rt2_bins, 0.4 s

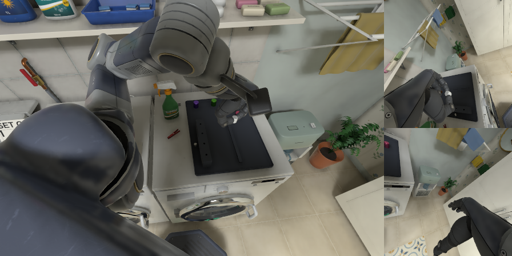R 346 -342 254, 0 0 -100, 100 0 0, 96, tips 15 -12 123, 21 106 124, 4 106 125, -13 107 122, -28 104 102. L 351 128 380, 0 0 -100, -96 29 0, 2, tips 18 -34 106, 18 -57 108, 7 -45 63, -10 -43 56, -22 -42 51. Base. Head 39 52. Camera 98 43 675, 47 39 -79, 63 -78 -1

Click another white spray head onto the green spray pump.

0 125 129 129 128 127 128 0 128 128 128 128 128 128 128 128 128 128 128 128 128 128 128 125 129 129 128 127 128 255 128 128 128 128 128 128 128 128 128 128 128 128 128 128 128 94 158 150 128 128
